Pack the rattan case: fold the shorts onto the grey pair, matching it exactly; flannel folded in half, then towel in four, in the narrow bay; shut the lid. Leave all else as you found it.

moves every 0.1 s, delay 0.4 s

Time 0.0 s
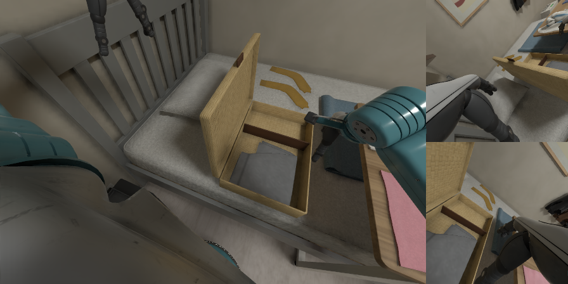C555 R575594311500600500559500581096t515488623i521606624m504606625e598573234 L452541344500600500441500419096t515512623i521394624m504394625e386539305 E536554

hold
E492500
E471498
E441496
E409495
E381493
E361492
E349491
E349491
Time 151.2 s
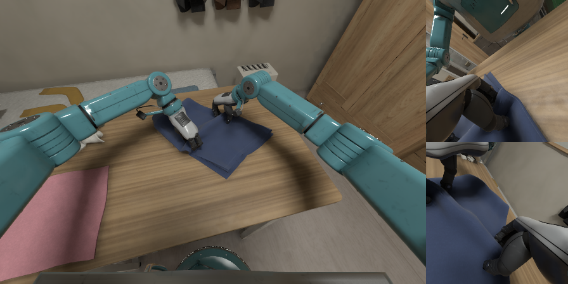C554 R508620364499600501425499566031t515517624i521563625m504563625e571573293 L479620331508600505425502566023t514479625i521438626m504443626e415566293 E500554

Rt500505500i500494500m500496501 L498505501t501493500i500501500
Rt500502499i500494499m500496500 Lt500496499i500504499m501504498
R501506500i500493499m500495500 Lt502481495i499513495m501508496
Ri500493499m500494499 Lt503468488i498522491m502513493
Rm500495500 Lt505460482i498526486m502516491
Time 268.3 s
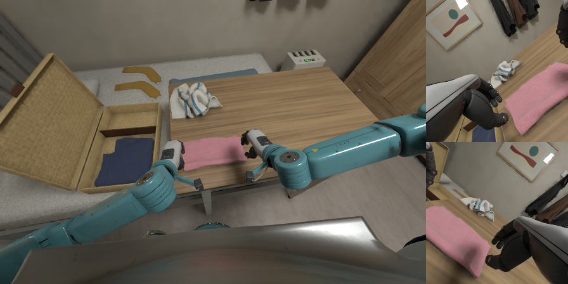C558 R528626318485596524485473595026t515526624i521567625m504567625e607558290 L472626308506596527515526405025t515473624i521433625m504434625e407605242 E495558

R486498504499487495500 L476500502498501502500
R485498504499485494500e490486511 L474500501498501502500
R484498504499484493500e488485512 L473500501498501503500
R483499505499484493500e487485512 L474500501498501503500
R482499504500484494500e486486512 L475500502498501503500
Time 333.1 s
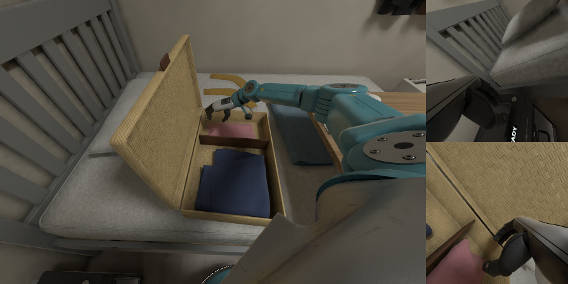C550 R504629391483596522402481510050t515514624i521579625m504580625e578563330 L411647215488598513566518427025t515473624i521433625m504434625e434578122 E458550

R516471490500507500500
R515471489500507501500
R515472488500506501500
R515472487500506500500
R515472486500507500500
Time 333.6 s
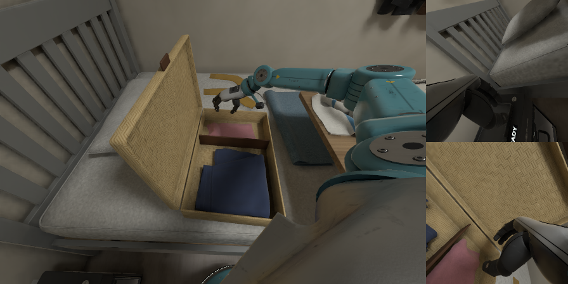C550 R513614387488597523402485515050t515514624i521579625m504580625e590551326 L411647215488598513566518427025t515473624i521433625m504434625e434578122 E458550

R515472485500507501500
R515473485501506501500
R513476486500506500500
R511479488500505500500
R509484491500504500500
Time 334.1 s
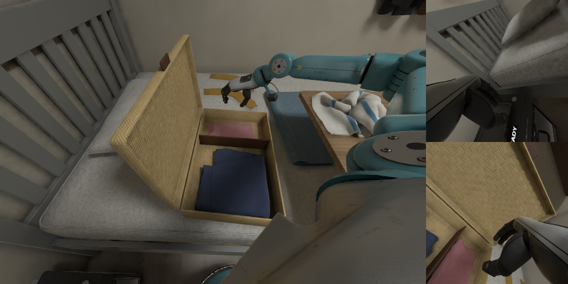C550 R521599381491597525405484527050t515514624i521579625m504580625e601541318 L411647215488598513566518427025t515473624i521433625m504434625e434578122 E458550

R506490493
R503495497500501500500
hold
hold
R500500500
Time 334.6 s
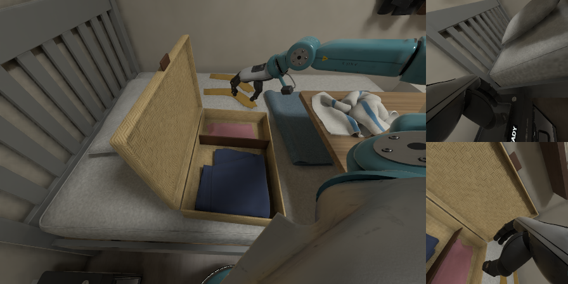C550 R528587374492596526408483536050t515514624i521579625m504580625e608533309 L411647215488598513566518427025t515473624i521433625m504434625e434578122 E458550

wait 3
R500497500e500494500 L500497500e505500499
R501492500e500488500 L500493500e511499498
R501487499e501484499 L500487500e514496498
R500482499500500501500e501482499 L500483500e513493498
R500478500e501481499 L500479500501500501500e512489498
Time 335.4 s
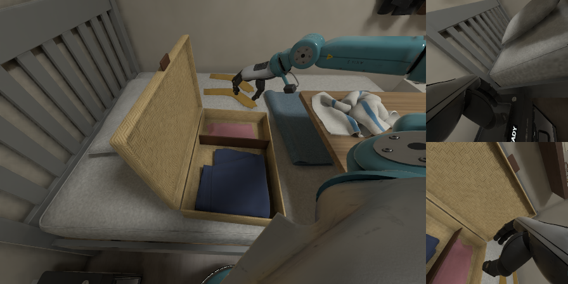C550 R528586374493596526409483537050t515514624i521579625m504580625e609532308 L411647215488598513566518427025t515473624i521433625m504434625e434578122 E458550

R500475500e502480499 L499475500e510486497
R500472500e502480499 L500472500e509485497
R500476500e502483500 L500475500e507486498
R500478500e502485500 L500479500e506486499
R500479500e502484500 L500480500e505486500
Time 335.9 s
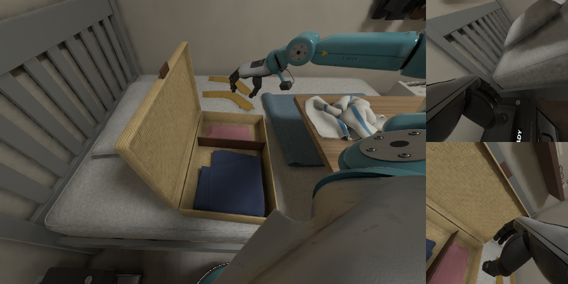C550 R526584377492596527409482537050t515514624i521579625m504580625e606532311 L408646218487598514565519427025t515473624i521433625m504434625e437583124 E458550

R501478500e501484499 L500478500e505485500
R500480500e501485500 L500479500e505485500
R500479500e501485500 L500478500e505484500
R500478500e501484500 L500478500e505484500
R500476500e501484499 L500477500e504484500
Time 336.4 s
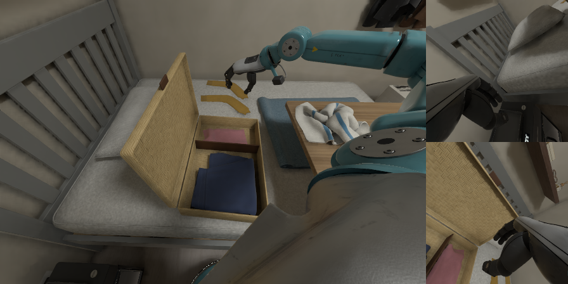C550 R522584381492596527409482537050t515514624i521579625m504580625e603534316 L404646223487598514565519427025t515473624i521433625m504434625e436587128 E458550

R500479500e501485500 L500479500e504484500
R500479500e500485500 L500478500e504484500
R500479500e500485500 L500479500e504484500
R500480500e500486500 L500480500e504484500
R500480500e500486500 L500480500e504484500
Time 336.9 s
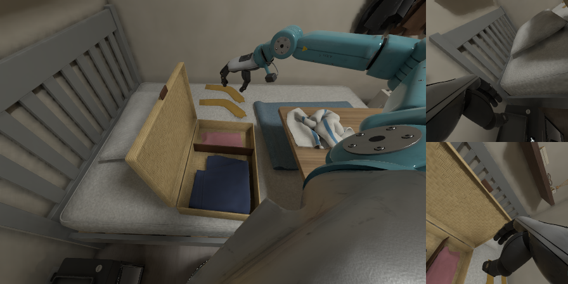C550 R518584385492596526409482537050t515514624i521579625m504580625e599538320 L400646227487598514566519427025t515473624i521433625m504434625e435590132 E458550

R499479500e499486500 L501479500e504484500
R500481500e499486500 L500480500e504484501
R500480501e499485500 L500480500e504484501
R500481500e499485500 L500480500e504484501
R499479500e499486500 L500481500e504484501
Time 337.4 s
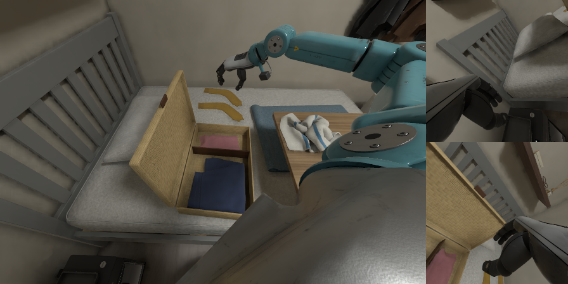C550 R515585389492596526409482537050t515514624i521579625m504580625e596542323 L397646231487598514566519427025t515473624i521433625m504434625e434593135 E458550

R500481500e499486500 L500481500e505484501
R500480501e499485500 L500479500e505484501
R500481500e498486500 L500480499499500499500e506485502
R500484500e498486499 L500484499e507485503
R500489500e498488500 L500489500e507488503
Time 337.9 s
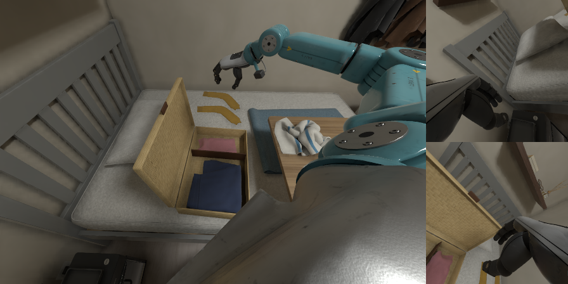C550 R512585392492596526409482537050t515514624i521579625m504580625e593546326 L394647234487598514566519427025t515473624i521433625m504434625e433596139 E458550

R500494501500500499500 L500494501e506494502
L500498500e504500501
L500499500
hold
hold
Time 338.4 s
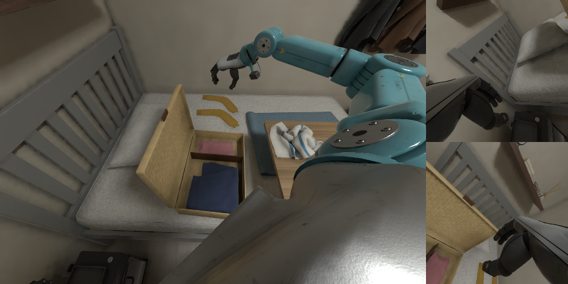C550 R510588395492596526409482537050t515514624i521579625m504580625e590549328 L392649236488598513566518427025t515473624i521433625m504434625e434599142 E458550

hold
hold
B496497493
B489491480
B481484465
B473477452
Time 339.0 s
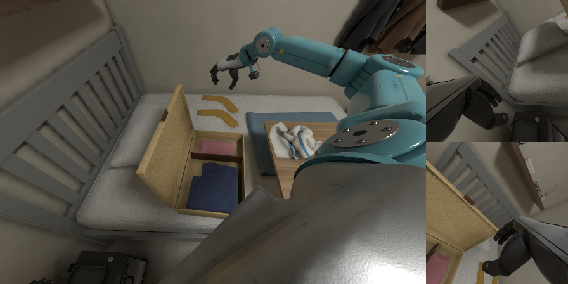C550 R510588395493596526409483537050t515514624i521579625m504580625e590549328 L392649236488598513566518427025t515473624i521433625m504434625e435599143 E458550

B466473442
R501500499 B462470434
B459468429
B459468428
B460469431
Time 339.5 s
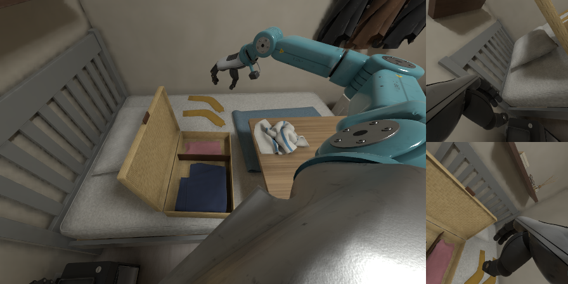C550 R510588395493596526409483537050t515514624i521579625m504580625e590549328 L392649236489598513566517427025t515473624i521433625m504434625e436599143 E458550

B464472436
B469475445
B475480456
B483486470
B492493484
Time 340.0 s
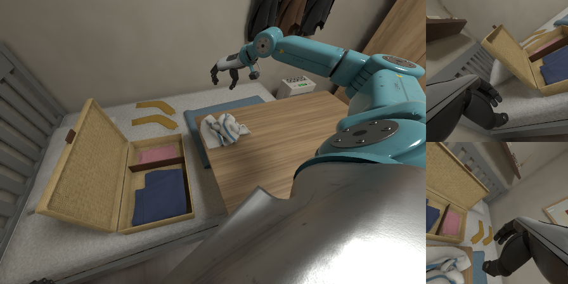C551 R509588395493596526409483537050t515514624i521579625m504580625e589549328 L392649236488598513566518427025t515473624i521433625m504434625e435599142 E458550

B498496494
B499489495
B498477489
B496465483
B494454478
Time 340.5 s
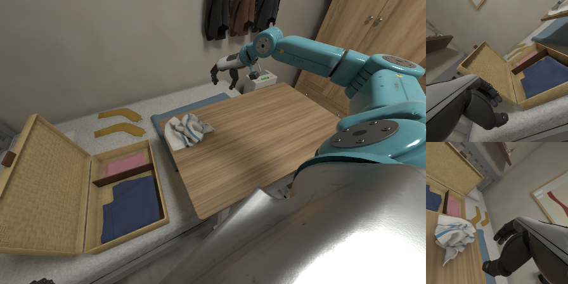C550 R509588395492596526409483537050t515514624i521579625m504580625e589549329 L391649236488598513566518427025t515473624i521433625m504434625e435599143 E458550

B492446473
B491441470
B491437468
B491435468
B491436468
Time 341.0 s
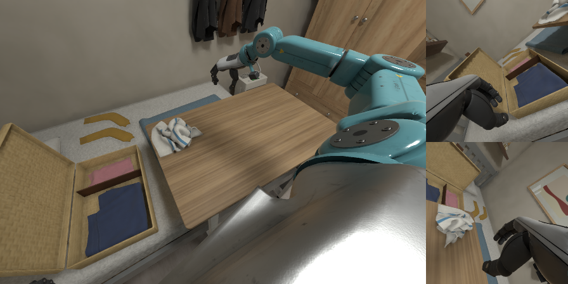C550 R510588395493596526409483537050t515514624i521579625m504580625e590549328 L392649236489598513566518427025t515473624i521433625m504434625e436599143 E458550

B491439469
B492444471
B493450475
B495459480
B496469485
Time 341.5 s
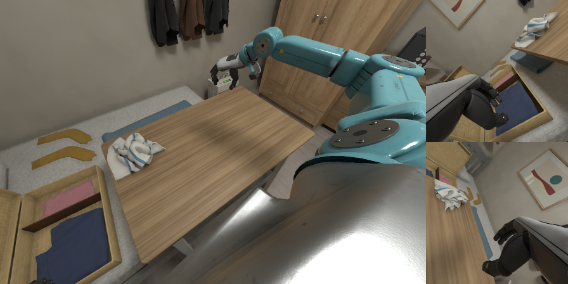C551 R510588395493596526409483537050t515514624i521579625m504580625e590549328 L392649236488598513566518427025t515473624i521433625m504434625e435599142 E458550

B498480490
hold
hold
hold
hold
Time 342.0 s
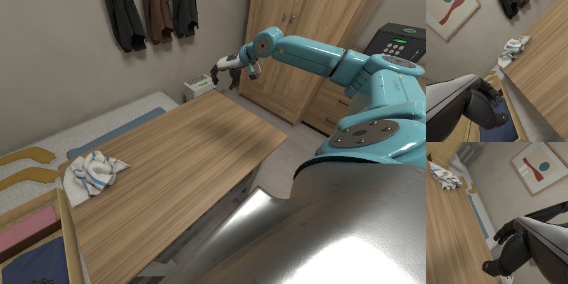C551 R509588395493596526409483537050t515514624i521579625m504580625e589549328 L391649236488598513566518427025t515473624i521433625m504434625e435599142 E458550

hold
hold
hold
E501500
E515500
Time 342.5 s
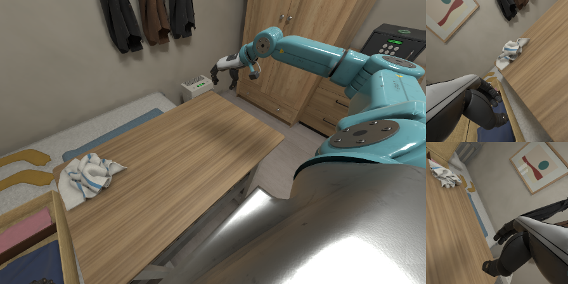C550 R510588395493596526409483537050t515514624i521579625m504580625e590549329 L392649236488598513566518427025t515473624i521433625m504434625e435599143 E458550

E543500
E577500
E607500
E626500
E629500
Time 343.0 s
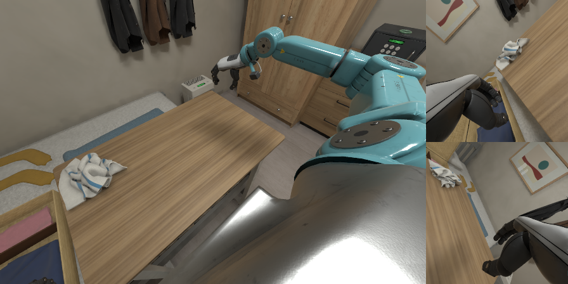C550 R512588395493596526409483538050t515514624i521579625m504580625e591549327 L392649238489598513565518426025t515473624i521433625m504434625e434599144 E459550

E616500
E589500
E553500
hold
hold
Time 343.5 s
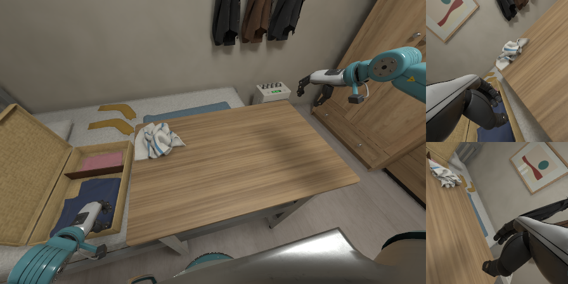C550 R596588364508596526442483580050t515514624i521579625m504580625e629549265 L412649292497598517517518403025t515473624i521433625m504434625e400599189 E490550

hold
hold
hold
hold
hold
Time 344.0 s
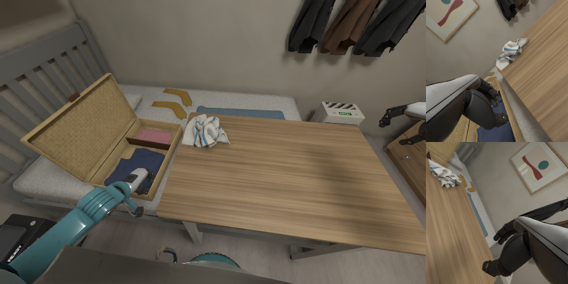C550 R633588328515596522469483594050t515514624i521579625m504580625e634549224 L436649315503598517486518403025t515473624i521433625m504434625e392599222 E508550

R496501503501499501500
R489503509503497504500
R479505517506494508500
R469506525509492512500e497514515
R459506533513492515500e495519521
R451503540516492518500e491526526
R446501545518494520500e487530531
R445499549519497522500e483529535
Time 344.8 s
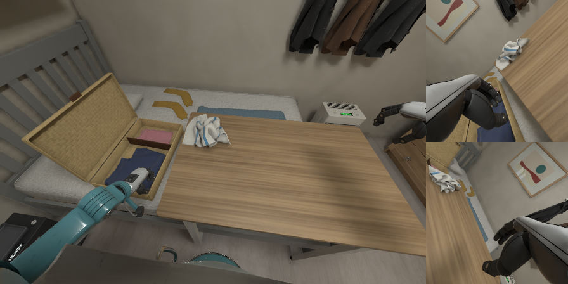C550 R628589331509596527467477591050t515514624i521579625m504580625e633551226 L436649316503598517486518403025t515473624i521433625m504434625e392599222 E508550

R445499551518501522500e479529538
R447501553516506522500e473529541
R448506553512511520500e468528542
R449514550506515518500e462525543
R447524545499516514500e458522541
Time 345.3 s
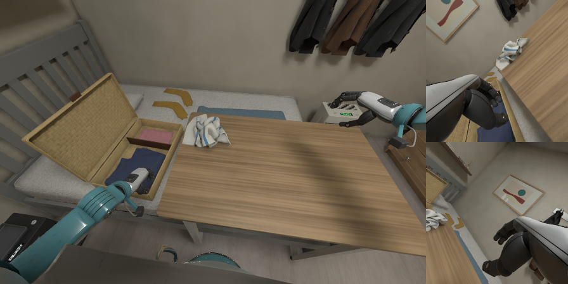C550 R602590353475582552470443576050t515514624i521579625m504580625e628564240 L436649316503598517486518403025t515473624i521433625m504434625e392599222 E508550

R445532538493516510500e455518540
R441543529486515506500e453514537
R438546518482512502500e452509533
R437546506479508498500e453505528
R438543496477504495500e456502523
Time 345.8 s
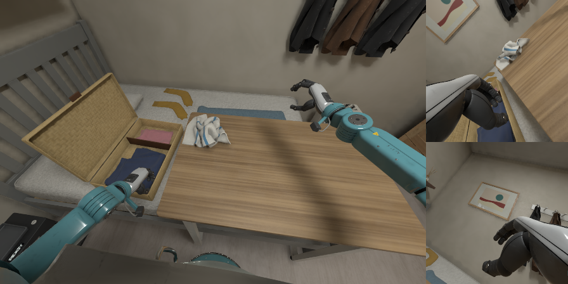C550 R574594380462561570506426567050t515514624i521579625m504580625e611577262 L436649316503598517486518403025t515473624i521433625m504434625e392599222 E508550

R442539489478501494500
R448532485480499494500
R457525483483498494500
R467518484487497495500
R479512488491497497500
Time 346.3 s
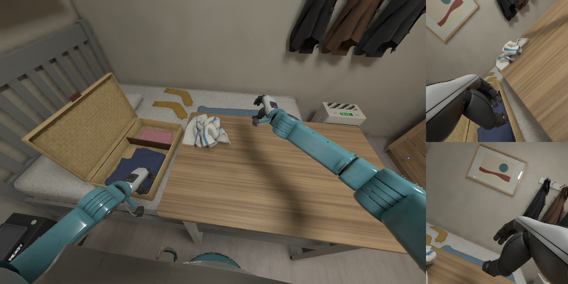C550 R543617387473580553522451585050t515514624i521579625m504580625e586582278 L436649316503598517486518403025t515473624i521433625m504434625e392599222 E508550

R489505494
hold
R500500500499500500500
hold
R500500500
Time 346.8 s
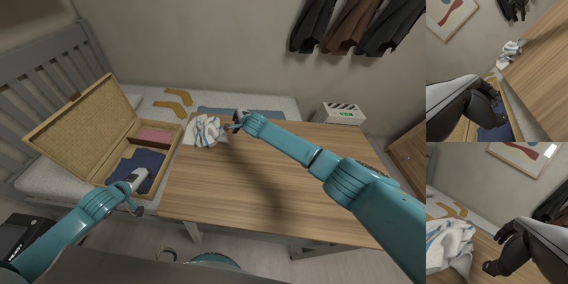C550 R523630379479594528515474596050t515514624i521579625m504580625e573581284 L436649316503598517486518403025t515473624i521433625m504434625e392599222 E508550

hold
hold
hold
R499500501
hold
hold
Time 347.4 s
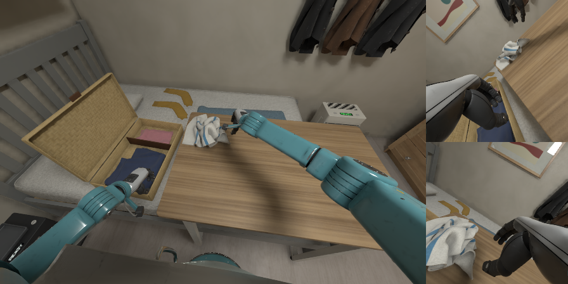C550 R522631378479594526515476596050t515514624i521579625m504580625e572580284 L436649316503598517486518403025t515473624i521433625m504434625e392599222 E508550

hold
L503497505t500506500i500495500m500494500
L506494510499500500500t500507500i500494500m500493500
L510490517497500500500
L513487522496500500500
L516484528496501500500
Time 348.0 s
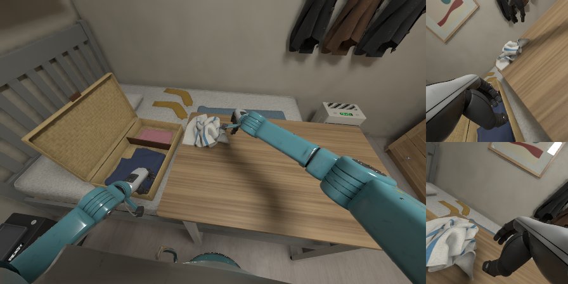C550 R522631378479594526515476596050t515514624i521579625m504580625e572580284 L436649316503598517486518403025t515473624i521433625m504433625e392599222 E508550

L518483532496501499500
L518484535496501499500
L518485536496500500500
L517487536496500500500
L517488537495500499500
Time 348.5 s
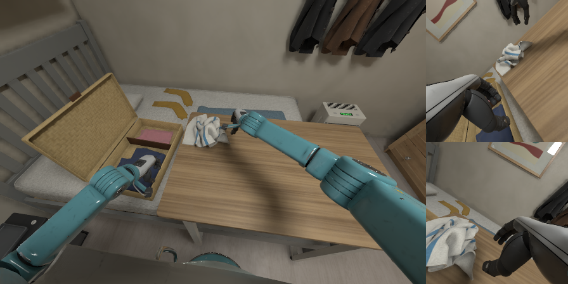C550 R522631378479594527515476596050t515514624i521579625m504580625e572580284 L442643327503599512486512402038t515480624i521427625m504427625e395603235 E508550

L516492538495501500500
L516495539496501500500
L515497539
L514498539
L513499540
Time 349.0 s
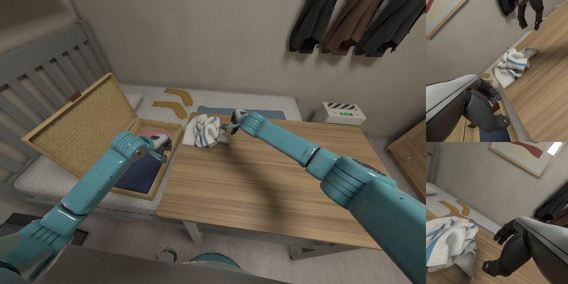C550 R522631378479594527515476596050t515514624i521579625m504580625e572580284 L451636345504600504486504401038t515480624i521427625m504427625e404605258 E508550

L513500540
L512500540
L511500539
L509500536
L508500532
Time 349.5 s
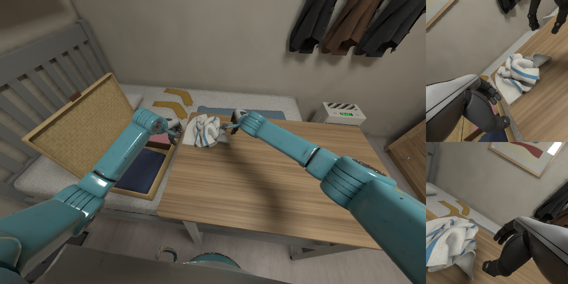C550 R522631378479594527515476596050t515514624i521579625m504580625e572580284 L459635366504600500485501401038t515480624i521427625m504427625e417601278 E508550

L505501524
L503501517
L501500509
L501500503
hold
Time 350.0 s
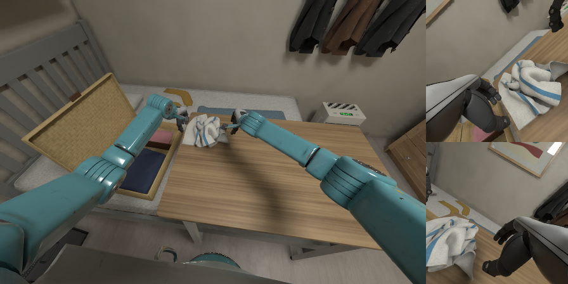C550 R522631378479594527515476596050t515514624i521579625m504580625e572580284 L464635384504600500485501401038t515480624i521427625m504427625e429592292 E508550

hold
hold
hold
L499500500
hold
hold
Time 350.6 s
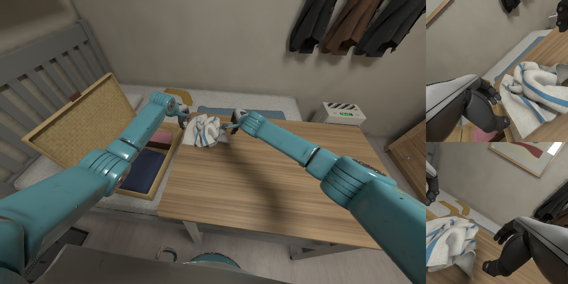C550 R522631378479594526515476596050t515514624i521579625m504580625e572580284 L465635387504600501485501401038t515480624i521427625m504427625e433589295 E508550

hold
R500503500e497510496 L500503500
R500510500e492527492 L500510500499500500500e502511500
R500520500e488542489 L500520500e504522500
R500526500e486547489 L500526500e504529499
R500528500e484545490 L500527500e504531499
R500524500e484541491 L500524500e503529499
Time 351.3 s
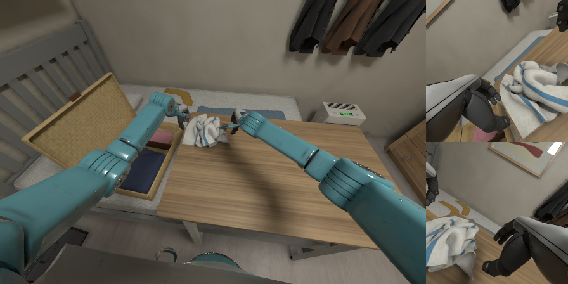C550 R522631378479594526515476596050t515514624i521579625m504580625e572581283 L464635387504600501485502401038t515480624i521427625m504427625e433589295 E508550

R500519500e485537492 L500519500e502528500
R500510500e486532494 Le501524500
R500502500e489518495
L500499500501500500500
R500499500 L500499500
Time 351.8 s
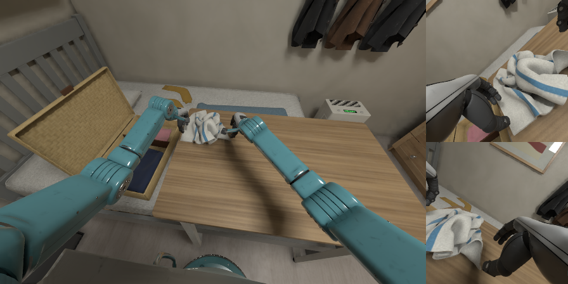C550 R521633375479594526514477596050t515514624i521579625m504580625e564592274 L464637383504600500485501401038t515480624i521427625m504427625e434592291 E508550

hold
hold
R499502501 L500502500
R498503501e502498503 L500502500e497499501
R498505502e503496504 L500504500e495498502
